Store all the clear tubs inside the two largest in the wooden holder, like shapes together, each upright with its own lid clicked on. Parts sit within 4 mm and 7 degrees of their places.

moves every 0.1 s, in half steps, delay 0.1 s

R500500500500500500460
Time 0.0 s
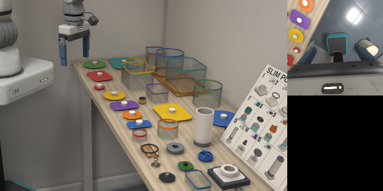C522 R444608591500600500450500413110e378496629

R500504510500500500460
R504512525500498500460
R508524547500496500460
R511534570500492500460
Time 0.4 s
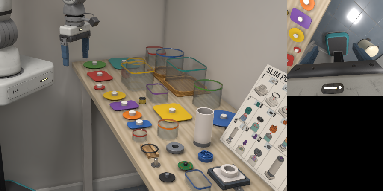C522 R444609595500600500451500413094e378496629

R512542585500492500460
R515546592500492500463
R515546595502490501500
R515546595503490500500
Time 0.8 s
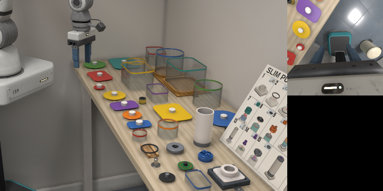C522 R447619613500600499457499410058e381497631

R515548595501492498500
R515548595501492498500
R515548595500490500500
R515548595502490501500
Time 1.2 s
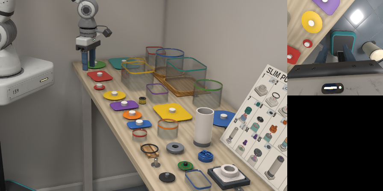C522 R451629633500600499463499407043e390499635

R514548597503492500500
R515546595501492498500
R515546595501490498500
R515548595503490500500
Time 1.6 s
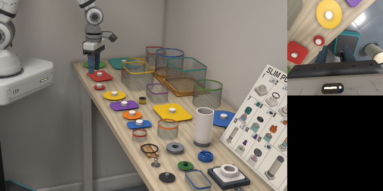C522 R454639654500600499469499405043e402503643

R513554581503494500500
R511562560501496498500
R507560535500496500500
R504548515
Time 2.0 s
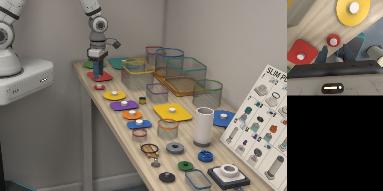C522 R456652669500600499474499403043e414510654

R499528504
R500510500
R500502500
hold
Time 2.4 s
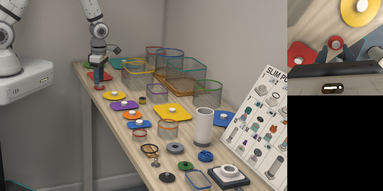C522 R457657670500600499474499403043e419514657

hold
R500504497
R502512494501500498500
R503518492
R501520496500500500460
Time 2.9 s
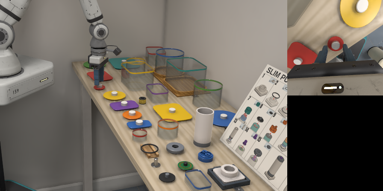C522 R457658670500600500475500403043e420515657

R500516500500500500460
R500508503500500500460
R500502500
hold
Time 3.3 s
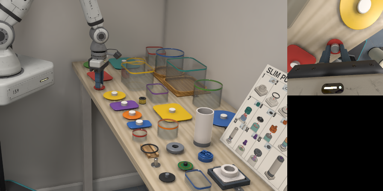C522 R457661669500600500475500403025e423517658

hold
R500498500
R500482500
R500460500
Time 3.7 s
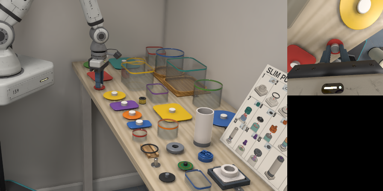C522 R457661669500600500475500403024e423517658

R502436494
R507426483
R521438458
R535460434
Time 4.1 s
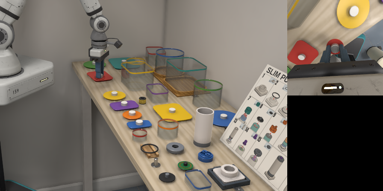C522 R458647666501600500475500403024e414510653

R547480415
R551494406
R552498402
R551498399
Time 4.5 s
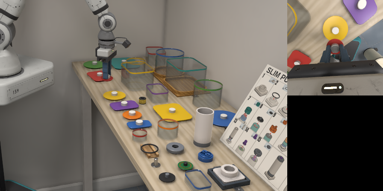C522 R468644648500600500474500403024e414509644

R551498399
R553498400
R553498400
R553498400
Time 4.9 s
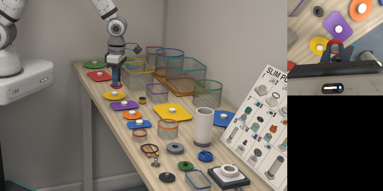C522 R479643626500600500475500403024e420512633

R553496400
R553496400500500500500
R552498402
R550498400
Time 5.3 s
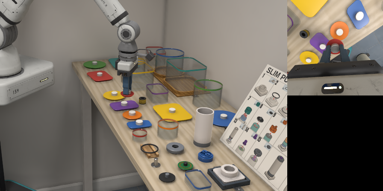C522 R491642604500600501475501403024e426518622

R550498400
R550498403
R548498406
R545496414
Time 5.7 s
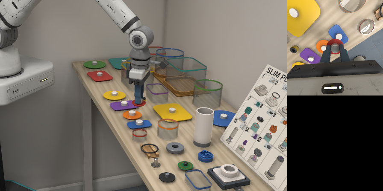C522 R502642583500600501475501403024e432526611

R535496434
R522498456
R511500478
hold
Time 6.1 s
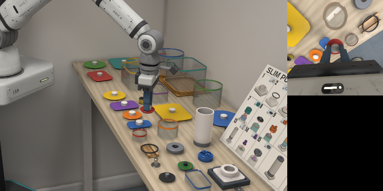C522 R508641570500600500475500403024e437534604

hold
hold
hold
R492502484
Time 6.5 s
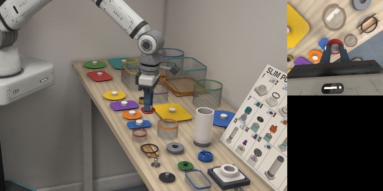C522 R508641570500600500475500403024e437535603

R483506465
R474514447
R470520439
R478532452
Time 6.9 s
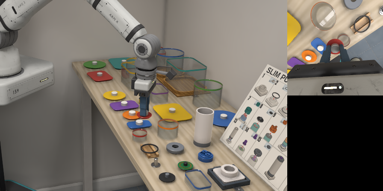C522 R503644559500600500475500403024e435536598

R488542472
R494542488
R498536496
R500528500
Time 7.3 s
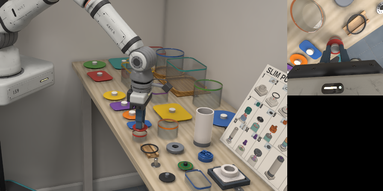C522 R502652555500600500475500403024e437540595

R500524500
R500520500
R499520502
R499522502
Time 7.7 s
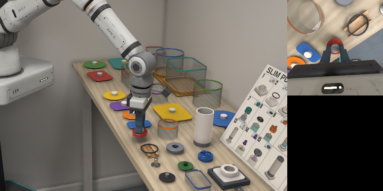C522 R502655555500600500475500403024e438542594

hold
hold
R500504500
R500484500
R502450501
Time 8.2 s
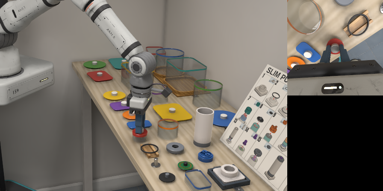C522 R502655555500600500475500403024e437542594

R504420501
R521420495
R541436488
R561458485
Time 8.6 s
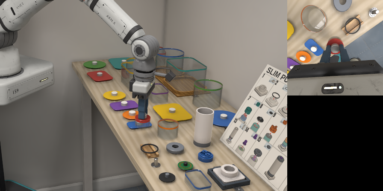C522 R505640555500600500475500403024e435537596

R569476483
R559488486
R540494489
R519496494
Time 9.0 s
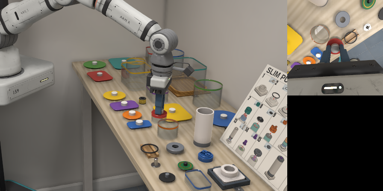C522 R519635551500600500475500403024e442548594

hold
hold
R500498500
R500498503
R507500515
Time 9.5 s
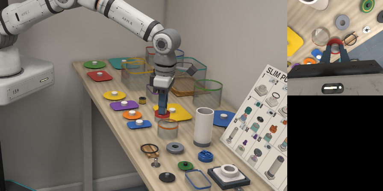C522 R520635551500600500475500403024e443549594

R513502529
R522506545
R526514553
R523530546
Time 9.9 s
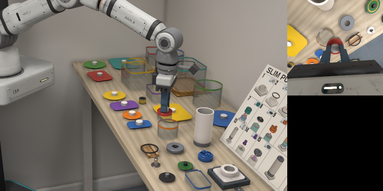C522 R523636556500600500475500403024e444549597

R515544531
R507554515
R501558506
R500548500
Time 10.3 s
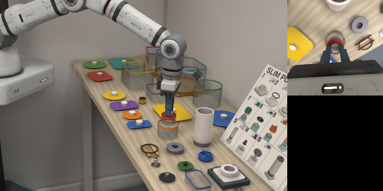C522 R526644564500600500475500403024e448553600

R498536499
R498526499
R500520500
R500512500
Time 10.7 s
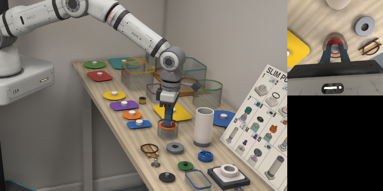C522 R526653564500600500475500403024e449557599

hold
hold
R500500500500500500511
hold
hold
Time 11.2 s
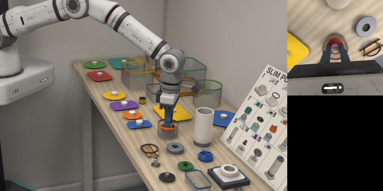C522 R526655564500600500475500403024e449558599

hold
R500498500
hold
hold
hold
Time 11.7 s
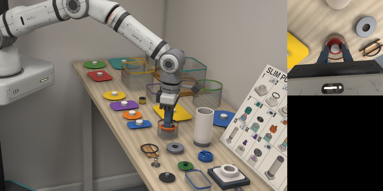C522 R526655564500600500475500403035e449558599

R499482502
R498466503
R488454513
R477454525
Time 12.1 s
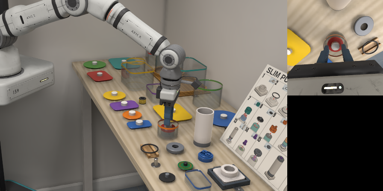C522 R526650564500600500475500403035e449556599

R462468542
R451486558
R442498569
R437504573500500500509
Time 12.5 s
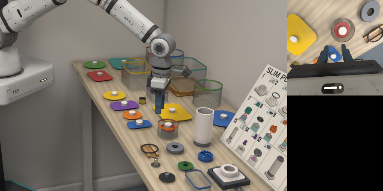C522 R517645575500600500475500403035e443542605

R434506573
R436506575
R438508571
R443512565
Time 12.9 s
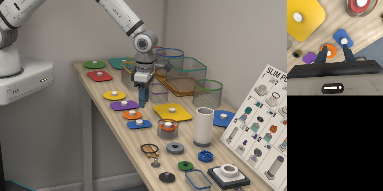C522 R503646591501600500475500403044e436530613

R456526550
R472540532
R488542516
R496534505
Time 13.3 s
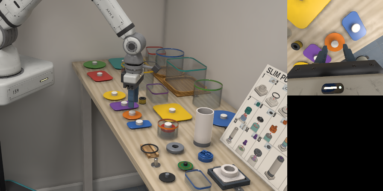C522 R495653600501600500475500403044e434526618

R499518502
hold
hold
hold
R498510499
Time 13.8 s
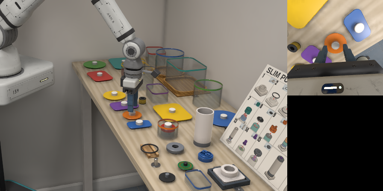C522 R495656601500600500475500403044e436528618

R498520499
R498524499
R500520500500500500460
R500512500500500500460
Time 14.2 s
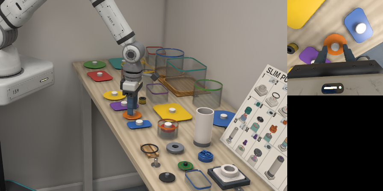C522 R494660601500600500475500403044e438530617

R500506500500500500460
hold
hold
hold
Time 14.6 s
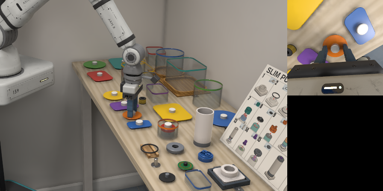C522 R494661601500600500475500403044e438531617

R500500500500500500464
hold
hold
R500482500
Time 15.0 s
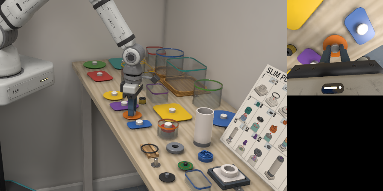C522 R494661601500600500475500403024e438531617

R500462500
R502438497
R510426493
R531436481
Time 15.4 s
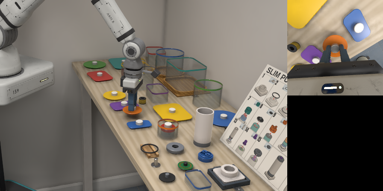C522 R495654600500600500475500403024e435527618

R551454470
R572474458
R584486449
R589492446
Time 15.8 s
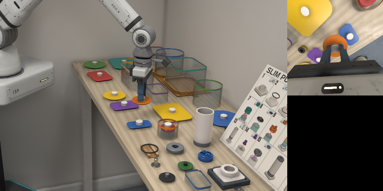C522 R505643594500600500475500403024e435528616

R589494446
R584494449
R577494455
R557496465
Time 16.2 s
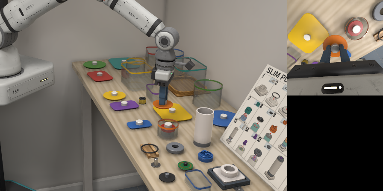C522 R524641582500600500475500403024e445543610

R536498477
R517496490
hold
R500498500
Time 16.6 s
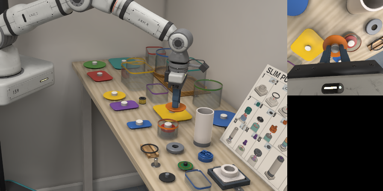C522 R533641577500600500475500403024e450554607

hold
R500500497
R492500487
R484502471
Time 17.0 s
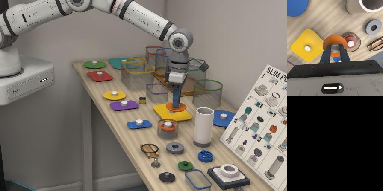C522 R533641576500600500475500403024e450554607

R474504454
R470510446
R474522454
R482534470
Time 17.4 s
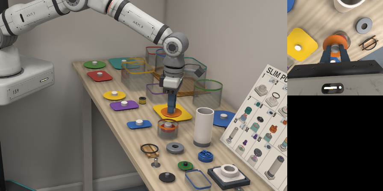C522 R528643566500600500475500403024e448552602

R492534487
R498526496
R498522499
R500520500
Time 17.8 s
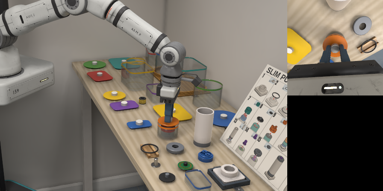C522 R526649564500600500475500403024e448555600

R500520500
R500524500
R500524500
hold
hold
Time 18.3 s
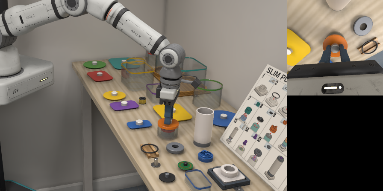C522 R526650564501600500475500403024e449556599

R500506500
R499484502
R498448503
R499414509
R494416528
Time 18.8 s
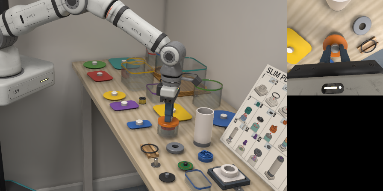C522 R526643564500600500475500403024e446551601

R492436551
R488458578
R484472597
R483482606
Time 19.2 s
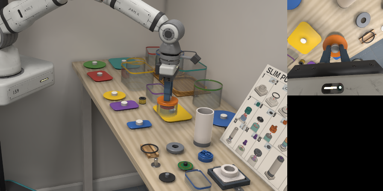C522 R525632574500600500475500403024e443542607

R483484606
R483484606
R483482606
R483484606
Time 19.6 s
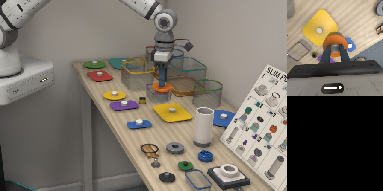C522 R521628597500600500475500403024e439531618

R483484606
R483484606
R483482606
R483484606
